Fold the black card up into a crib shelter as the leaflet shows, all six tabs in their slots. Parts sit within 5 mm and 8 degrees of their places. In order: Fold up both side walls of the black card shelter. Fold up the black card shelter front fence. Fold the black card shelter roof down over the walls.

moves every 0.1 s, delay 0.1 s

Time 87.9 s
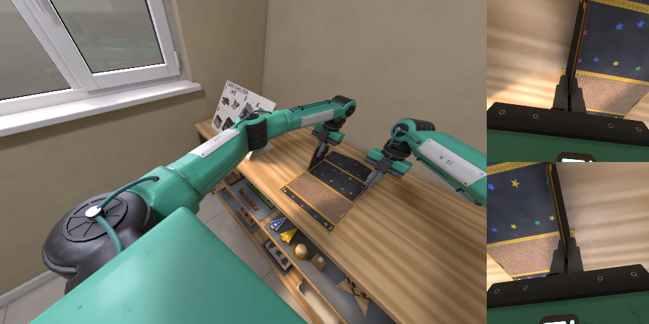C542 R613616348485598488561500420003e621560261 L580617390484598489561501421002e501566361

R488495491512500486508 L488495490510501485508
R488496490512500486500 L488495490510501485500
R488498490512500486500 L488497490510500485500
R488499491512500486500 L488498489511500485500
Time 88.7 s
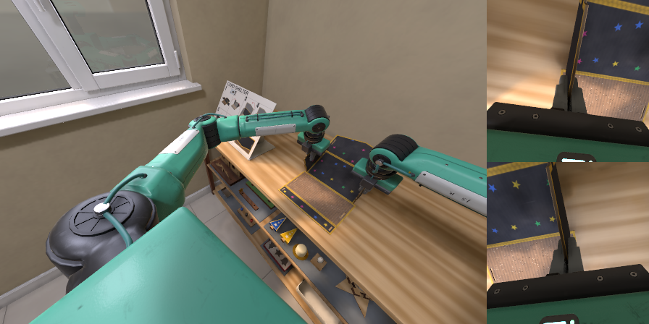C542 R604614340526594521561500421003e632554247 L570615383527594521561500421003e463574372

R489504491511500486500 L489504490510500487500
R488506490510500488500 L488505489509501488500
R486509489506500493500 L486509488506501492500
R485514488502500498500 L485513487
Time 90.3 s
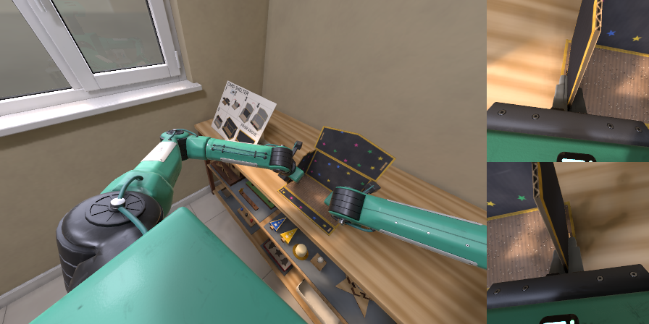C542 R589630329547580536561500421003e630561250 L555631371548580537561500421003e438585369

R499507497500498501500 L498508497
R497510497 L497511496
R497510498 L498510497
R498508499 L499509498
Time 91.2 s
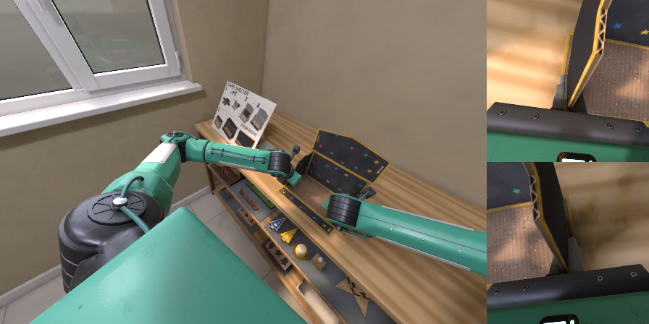C542 R588634328547580538562500422003e630564251 L554635370547580537561500421003e437587369

R498500498499499502540 L500502499
R494495496499500502540 L500500499
R486487491499501501540 L500498499498500503500
R476483486499501500540 L500496499497500504500
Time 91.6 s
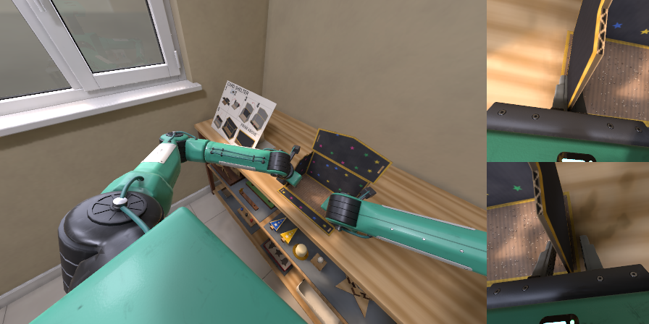C542 R586633327546581537562500421043e630563250 L553635369547580536561500421003e436587368

R472485485500501500540 L501493500495500507500
R472489487501501500540 L502490501493500509500
R473491488501502499523 L503490501492500510500
R470493487 L503490501493500509500
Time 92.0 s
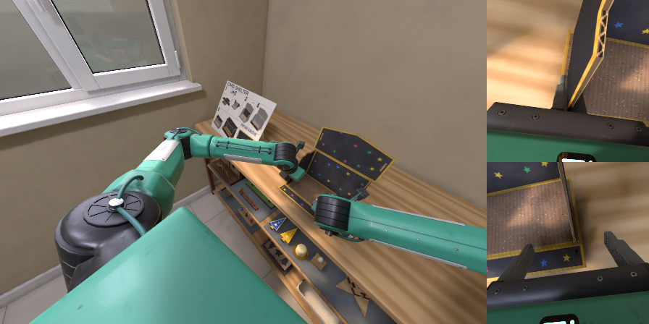C542 R574627321547580537561501421110e627562255 L554632370538588529560500420003e441585370

R463501489500502498500 L502491501494500508500
R459511494501503498500e467504533 L502492501495500507500
R471520502501503499500e471503527 L502494500496500504500
R489523510 Le504495502
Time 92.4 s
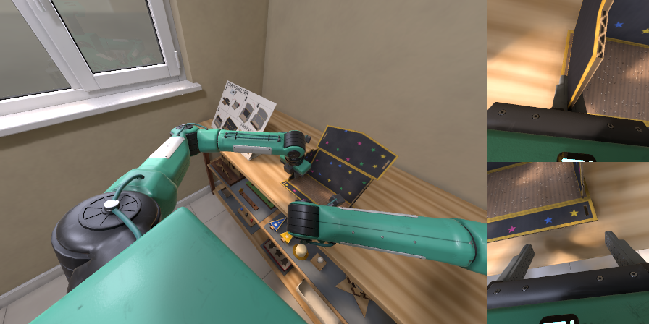C542 R558630318550579536558500418110e616563266 L555629371527594521560500420003e447581371

R507516516500501500500 L500500498501500499500
R517506517 L500501498503500497500
R515501513 L498503498504500495500
R509500506 L498504498504500494540
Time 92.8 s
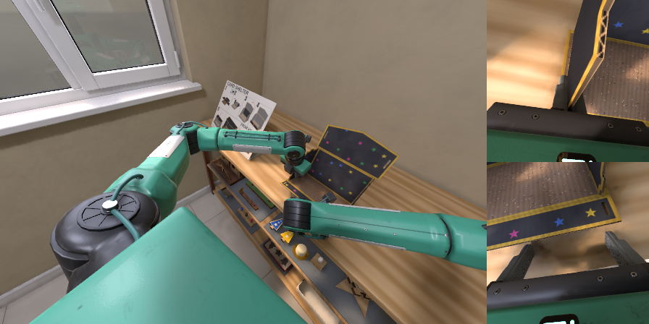C542 R561635325551579535556500417110e613564269 L555629370529593522560501420003e447580371

R503499502 L498503498503500496540
L499500498501500499540
L501499498500500500540
L501499498500500500540
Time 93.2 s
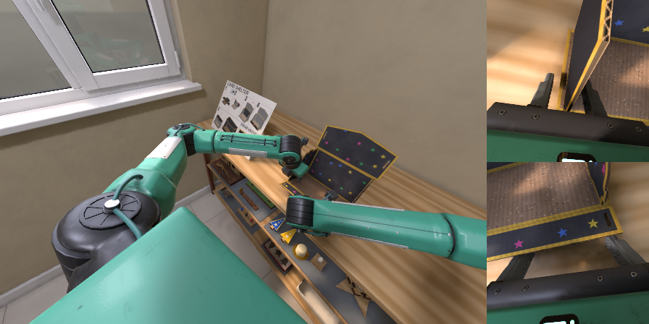C542 R563635326551579535557500418110e614564268 L554631370533591525560500420053e444581371

L500499499500500500540
L500499499500500500527
hold
hold
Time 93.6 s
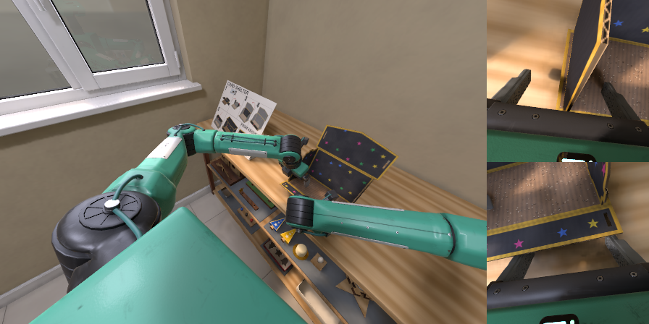C542 R563635326551579535557500418110e614564268 L554630370533591525560500420110e444581371

L500498499503500498500
L499498498506500496500
L499497498509500494500
L499496498511500492500
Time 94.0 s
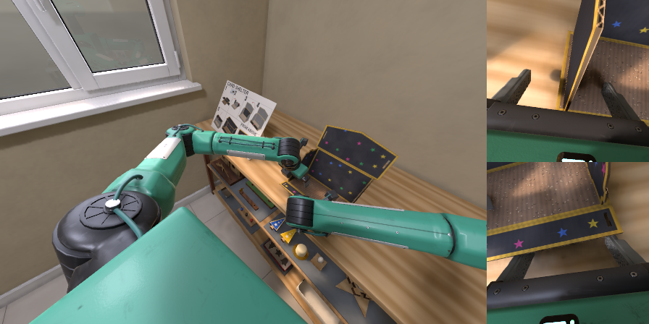C542 R563635326551579535557500418110e614564268 L554630370537588530560502420110e443582370

L499495498511500492500
L500495498510500493500
L501497498506500496500
hold
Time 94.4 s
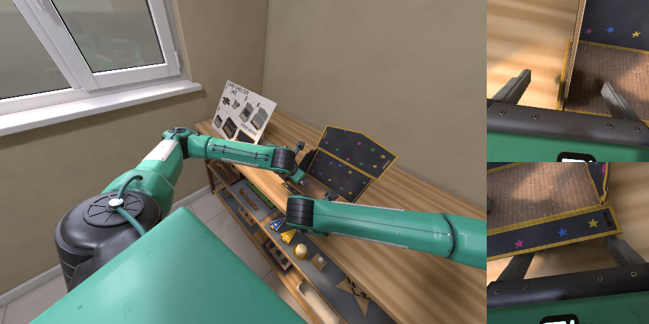C542 R563635326551579535557500418110e614564268 L554629370546578543561508421110e439584369

L500499499
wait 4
R501500498
hold
hold
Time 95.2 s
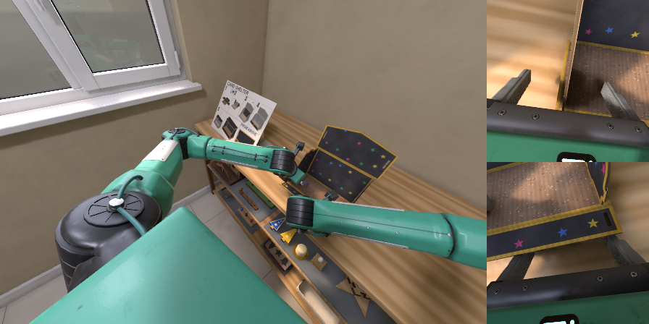C542 R563635326551579535557500418110e614564268 L554629370546578543561508421110e439584369

hold
L501507500
L502514501
R499499499500501500500 L501518500
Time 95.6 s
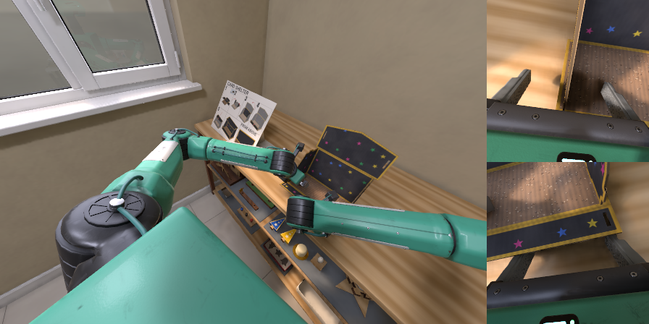C542 R563636326551579535557500418110e614564268 L555631370546578543561508421110e439585369

R499497499 L499520498
R500494500500501502500 L498521498
R502492501499500505500 L498520499e503504499
R504489503496500509500 L498515499
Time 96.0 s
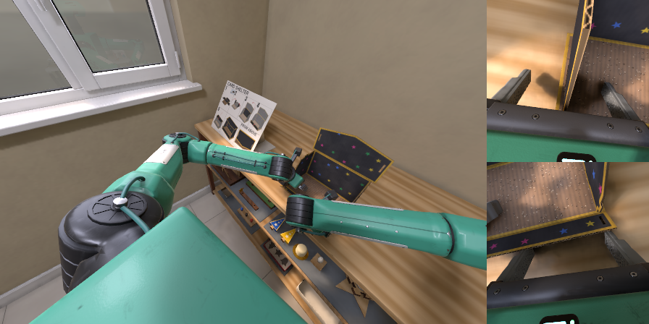C542 R563635326550580533556499417110e614564269 L555636370548576543561505421109e439588368

R505489504494501512500 L498513499502501504500
R506490505492502514500
R506490504491501516500
R508491505491501516500
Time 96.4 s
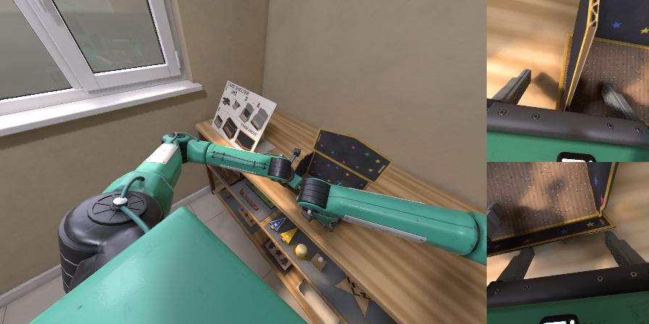C542 R564632327535591522557498418110e619563264 L555636371550576542561504421109e438588369

R509491506492502515500
R510493507494502512500 L497513498
R511495508497501508500 L495512497
R511496508500501504500 L494512496
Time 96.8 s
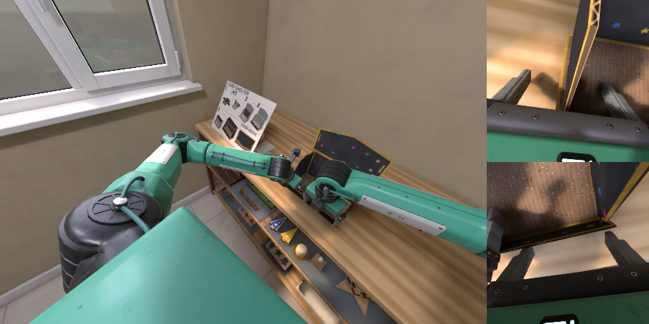C542 R567630329516598510557499418110e624564260 L555636371550575542561503421109e438588368

R510497507501502501500 L493513495
R509497506 L493513495
hold
hold
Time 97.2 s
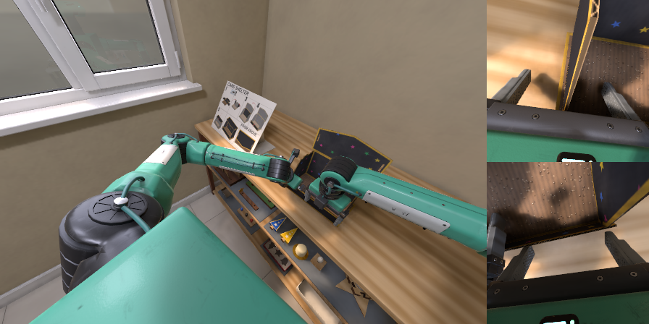C542 R568630331513599508559499419110e624565259 L555636371550575544563504422110e437589368

hold
R502492499 L497513498
R497483494502504498478 L499513499
R496468490502502499500 L499512500
R498456488501498500460
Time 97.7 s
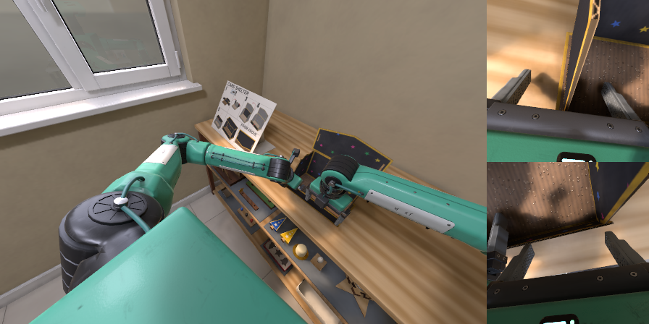C542 R568626329514599509557499418110e625563258 L555636370550575543562503422109e437588368

R506449490500496501471
R512449494499496501474
R517451501498497502500
R520453508498498503491
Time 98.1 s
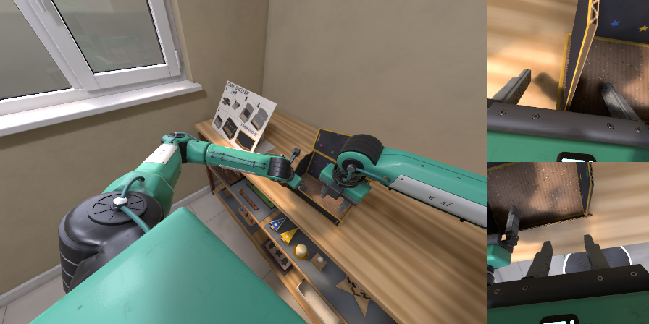C542 R569606326513599510561500421044e628552255 L555636371550576542561504421109e437588369

R522456515498499503500
R523457519497499503492
R523457521497500503500
R524459522498500502494
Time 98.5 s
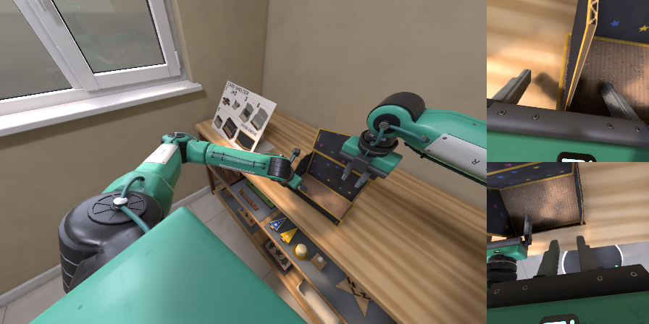C542 R578586331508599507563500422027e628543253 L555636371550576542561504421109e437588369

R527464524498500502500
R530470527498500503500
R534481530498500503500
R537493533498500502500
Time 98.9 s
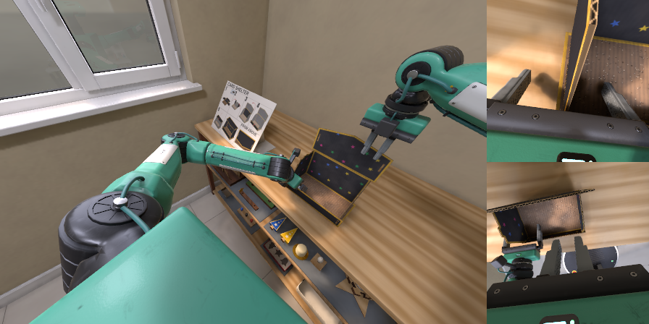C542 R590570342504600503563500422021e624536257 L555636370550576542561504421109e437588368

R535509532498500502500
R527522527
R514531515500500500500
R501533503
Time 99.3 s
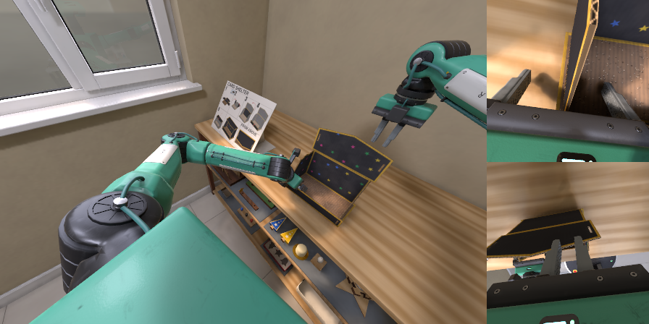C542 R603572355500600500563500423021e616538265 L555636370550576542561504421109e437588368

R486522491
R475508484
R469506481
R466514481
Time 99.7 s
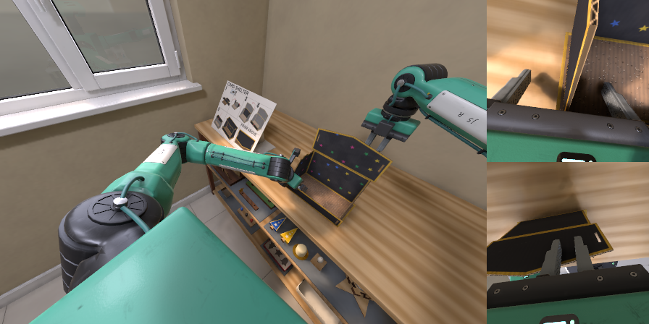C542 R599582353500600500563500422021e619542263 L555636370550576542561504421109e437588368

R470523484
R475530488
R482532493
R489531497
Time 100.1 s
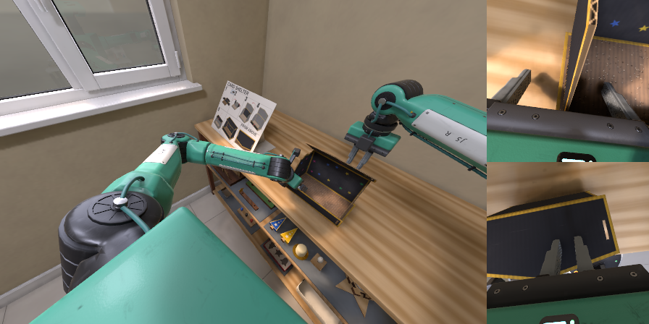C542 R586590347501600501563500422021e622547261 L555636370550576542561504421109e437588368

R494526500
R497521501
R499515501
R500512500
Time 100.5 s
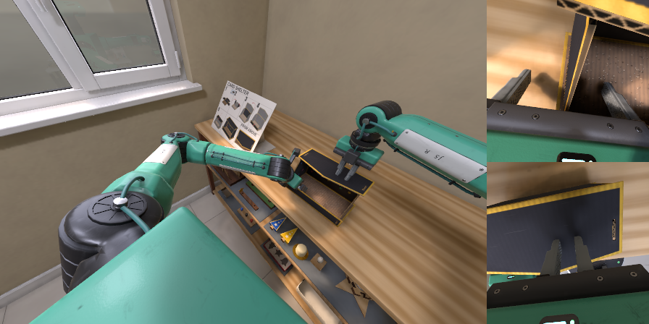C542 R583601346500600500563500422021e622553262 L555636371550576542561504421109e437588368

hold
R501508500
hold
hold
R501502500 L498503499
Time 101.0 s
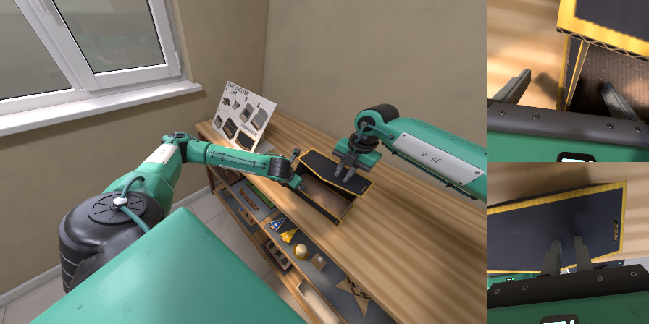C542 R583602347500600501563500422020e622554262 L555636371550576542561504421109e438588369

R501493500499500500525 L497493498
R500477499 L491478492
R497461497501500500540 L483464483
R493455493501500500527 L475459475e487480503
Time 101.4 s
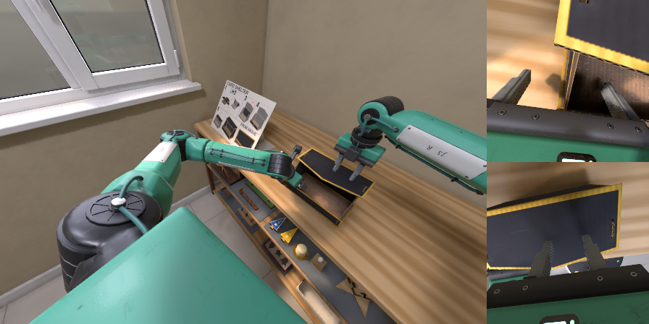C542 R582596345500600500563499422056e621551261 L552630368547577543561507421110e437586368

R493456492500500500524 L473460473
R493466493 L476469477
R494477494 L481478482
R496489496 L490488489
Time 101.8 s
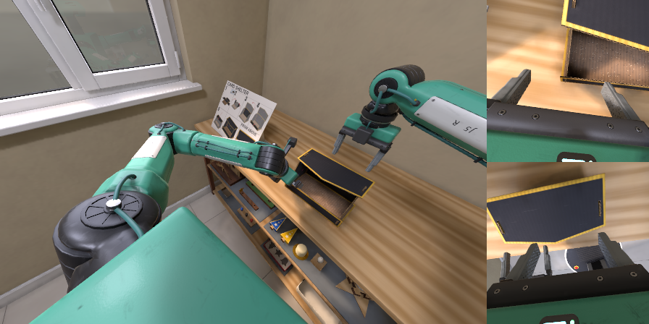C542 R579580343500600500563500422090e620542261 L541615358547577543561508421110e431579369

hold
hold
hold
R500500498
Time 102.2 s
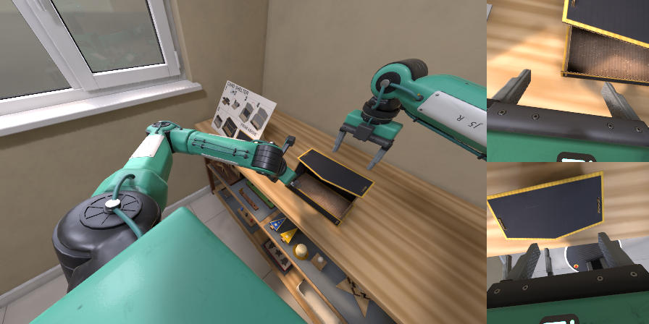C542 R578578343500600500563500422090e620541261 L540613357546577543561508421110e429578369

hold
hold
R500500498
hold
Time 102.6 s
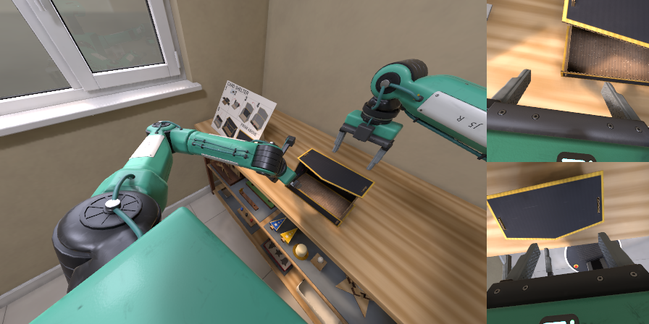C542 R578578343500600500563500422090e620541261 L540614357546577543561508421110e429578369

hold
R500499498
hold
hold
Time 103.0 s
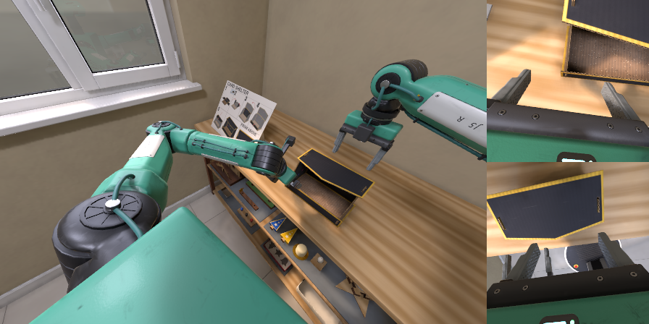C542 R578578343500600500563500422090e620541261 L540614357546577543561508421110e429578369

done
